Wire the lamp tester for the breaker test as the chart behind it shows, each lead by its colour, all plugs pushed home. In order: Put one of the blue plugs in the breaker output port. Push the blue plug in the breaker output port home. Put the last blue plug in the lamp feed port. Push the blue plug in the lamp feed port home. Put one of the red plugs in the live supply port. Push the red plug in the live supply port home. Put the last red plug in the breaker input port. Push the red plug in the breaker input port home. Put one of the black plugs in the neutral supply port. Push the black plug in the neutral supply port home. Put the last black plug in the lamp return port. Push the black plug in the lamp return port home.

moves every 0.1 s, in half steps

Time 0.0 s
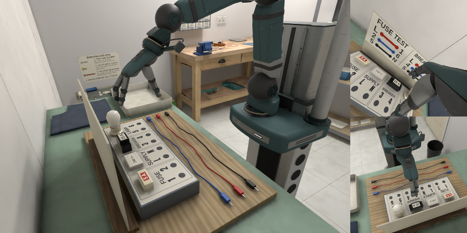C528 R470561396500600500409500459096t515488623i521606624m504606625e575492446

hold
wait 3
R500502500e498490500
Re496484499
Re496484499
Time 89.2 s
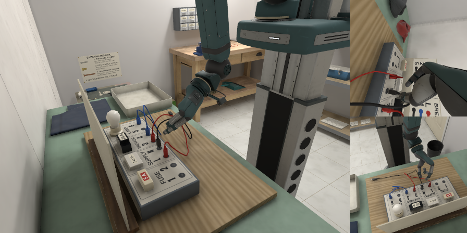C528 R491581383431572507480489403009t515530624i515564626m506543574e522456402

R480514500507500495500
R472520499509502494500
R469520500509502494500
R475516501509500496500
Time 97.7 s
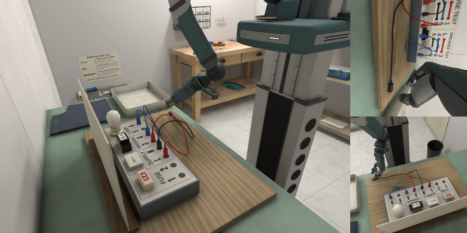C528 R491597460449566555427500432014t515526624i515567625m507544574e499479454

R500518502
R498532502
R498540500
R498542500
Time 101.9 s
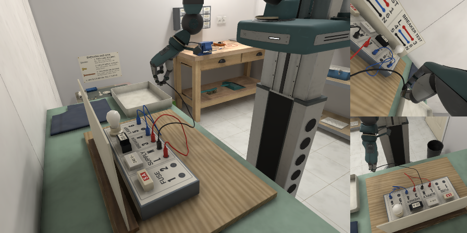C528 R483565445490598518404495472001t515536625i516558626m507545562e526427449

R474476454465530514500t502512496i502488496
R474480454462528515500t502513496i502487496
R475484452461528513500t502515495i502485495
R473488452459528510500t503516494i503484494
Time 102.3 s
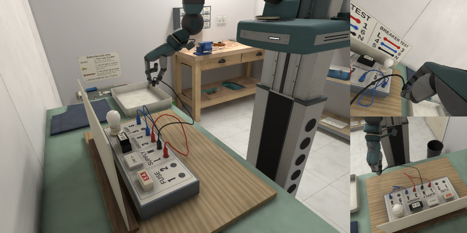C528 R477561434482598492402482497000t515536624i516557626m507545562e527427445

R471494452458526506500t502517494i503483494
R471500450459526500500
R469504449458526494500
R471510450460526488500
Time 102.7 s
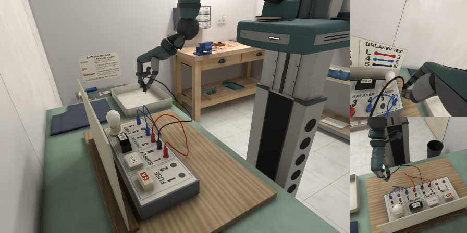C528 R470561423480592467403487522000t515536624i516557626m507545562e524430440

R473530452462526485500
R475554461466526485500
R485582475473522493500
R496600491481514502500
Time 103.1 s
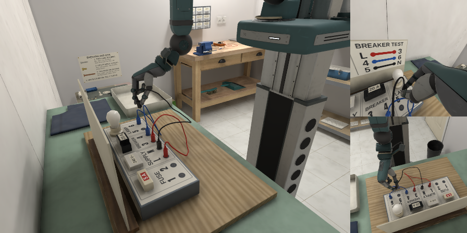C528 R466574415480584450408502540000t515536624i516557626m507545562e516441435

R504590501487510514500
R507564505488506522500i503482493
R511538506492504521500
R511518506495502515500
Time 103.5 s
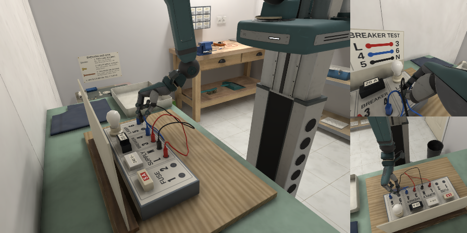C528 R467586415467576445410493544000t515536624i517557626m507545562e505461433

R507508505t502515495i502483494
Rt501510497i501488496
Rt501508498i501491497
Rm500500501
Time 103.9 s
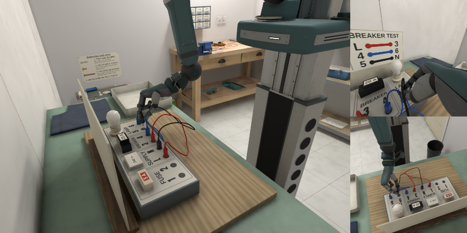C528 R467587416465575444411491544001t514535625i516557626m507545562e504464433

hold
hold
hold
R498506500497502493500
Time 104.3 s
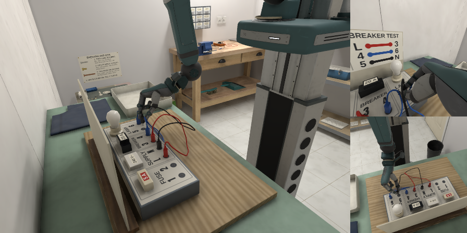C528 R467587416466575444411492544001t514535625i516557626m507545563e505464433

R496510497494506487500
R498512498496504489500
R500510500
R500510500
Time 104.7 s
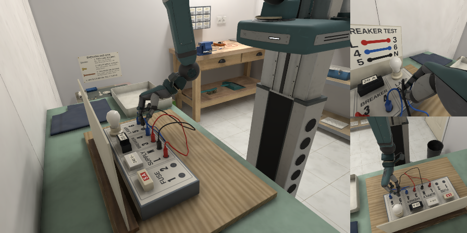C528 R467589415469576443411498546001t514535625i516557626m507545563e505464433

R500510500
hold
Rt502511497i502489497
R500502500t502513496i502488496
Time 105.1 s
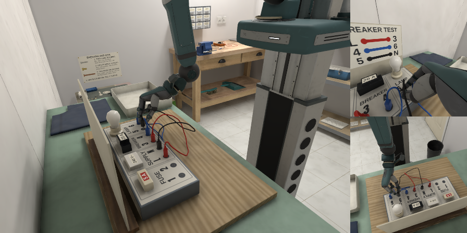C528 R467590415469576443411498546001t515535625i517557626m507545563e504465433

Rt502514496i502486495
Rt502516495i502484494
Rt502518494i502483493
R500502500t503520493i503480492
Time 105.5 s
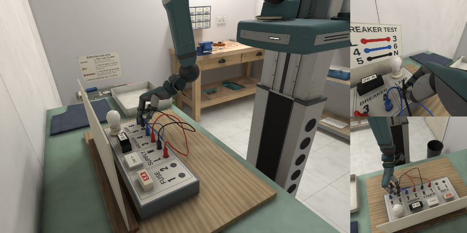C528 R467590415469576443411498546000t514535625i517556626m507545563e504465433

R498506500t503521493
R498508500i502480491
R498510500
R498510500
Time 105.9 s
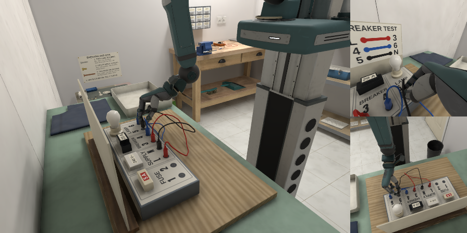C528 R467591415469576443411498546000t515535625i516556626m507545563e504466433

hold
hold
hold
Rt502522492
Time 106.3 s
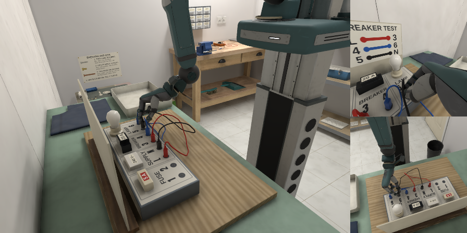C528 R467592415469576443411498546000t515535625i516556626m507545563e504466433

R500504500t502519493i503483493m500500501
R500502500t501509497i501493497m500500502
R500500500t501499499i499504499m499500506
R498496500t500496500i498506500m499498509
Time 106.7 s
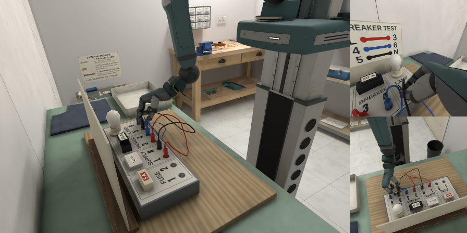C528 R467591415469576443411498546002t515534625i516558625m506545567e504466433

R498488500501500496500t500496500i498506500m500499507
R498482500501500494500t500497500i498506500m500500505
R498480500m500500502
R498484500499500496500t501500500i499504500
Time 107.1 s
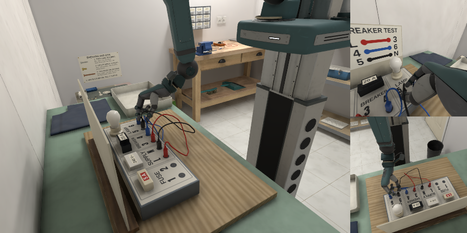C528 R467588415471577444411501546008t515531625i515563625m506544574e505462433

R498490500
hold
R500498500500500500500
hold
R500500500t500506500i500497500
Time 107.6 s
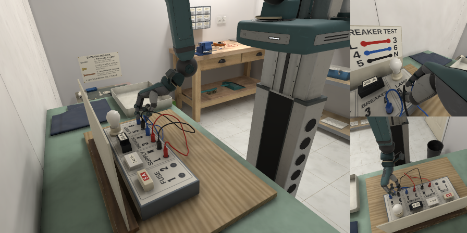C528 R467587415472578444412502547008t515531625i515565625m506544574e506460433

R500502500i500496500
Rt500506500i501495500
R500504500t500505500i501495500
Rt500505500i501495500
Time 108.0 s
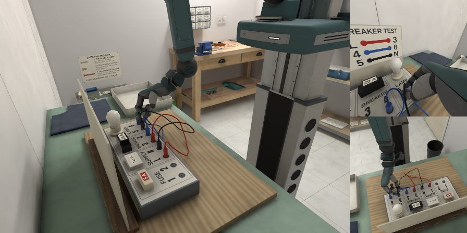C528 R467588415472578444412502547000t515538625i516559625m506543574e506460433

Rt500500499i500495500
Ri500495500
Rt500505499i500498499
Rt501511497i501494497m500500499
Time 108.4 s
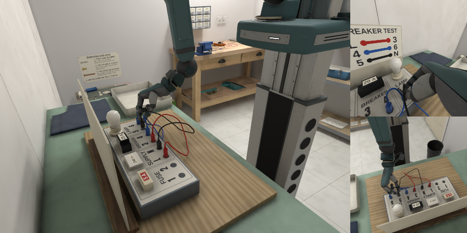C528 R467588415472578444412502547000t515538625i516556626m506543574e506460433

Rt501516496i502490496m500500497
Rt501515495i502488495
R500502500m500500497
R500506500m500500497
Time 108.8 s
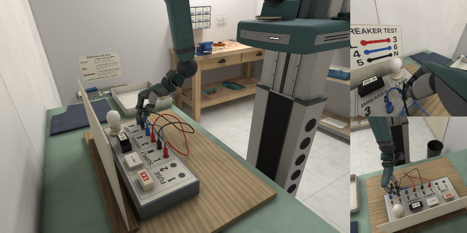C528 R467588415472578444412502547000t515541624i516556625m506544570e506461433

R500512500m500500497
R502518500m500500497
R504522501
R502526500m500500497
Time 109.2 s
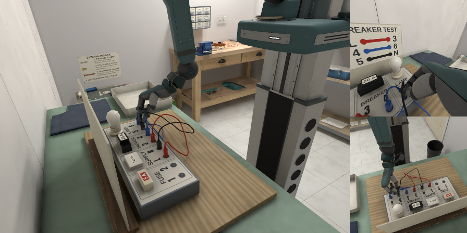C528 R467589415471577443412501547000t517541624i516555625m506544567e505462433

R502528498
R502526500
R504528501t499514495m500500497
hold
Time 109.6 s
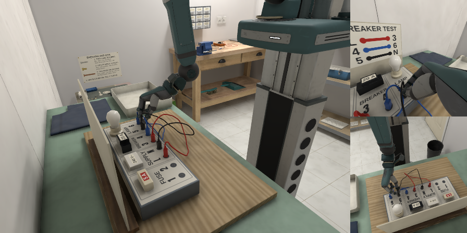C528 R467590415470577443412500547000t518541625i517554624m506544564e504464433

hold
R502520500m500501499
R502512500t499511496i501493498m500501501
R502504500t498500499i500501500m500500504
R500498502t497490500i498508501m500499510
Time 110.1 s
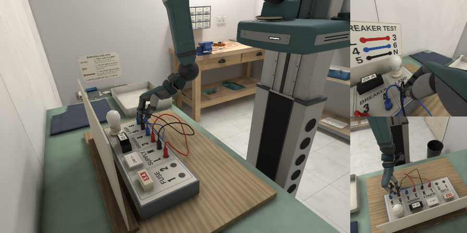C528 R468590415471577444412501547000t518541624i517555624m506545564e505463433

R499492504t497488500i498510501m500499506
R503486507500502498500t498488500i498510501
R506476511t499494500i499508501m500500502
R507464516500504500500t500498500m500500503
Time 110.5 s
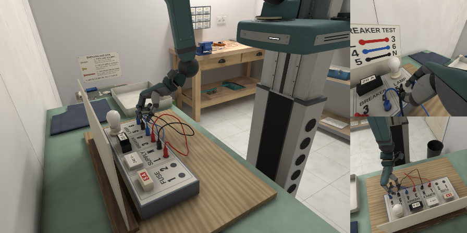C528 R468587417471578444412502548010t515528624i515564625m507544571e506460434

R510446522500504500500i499504500
R515434527500506500500t500501500m500500502
R515434527500506500500i500498500
R514444523500506500500
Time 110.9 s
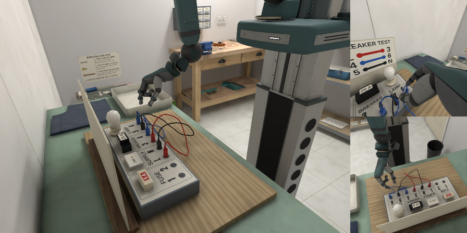C528 R471574422469578445414502551012t515529624i515568625m507543574e511447438

R508468512
R502490502i500498500
hold
R500500500
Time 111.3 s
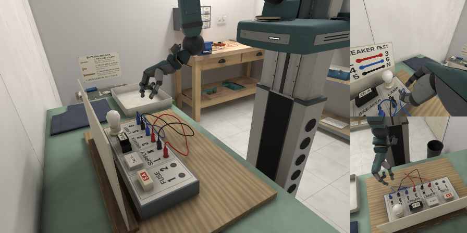C528 R472570424468578446415502552010t515529624i515565626m507543574e514442440

R499500504t500494500i500505500
R498498522500506500500t500482500i500518500
R494494544500512500500
R491490566500516500500
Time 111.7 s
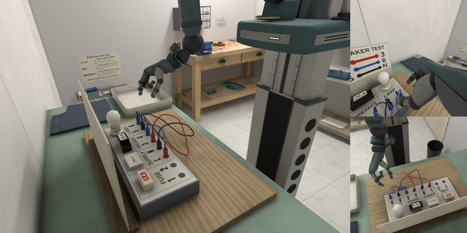C528 R471569429466578447417502556031t515516624i515579626m507543574e514442443

R490490582500520500500
R490490586500522500500
R488490581500520500500
R491490568500516500500
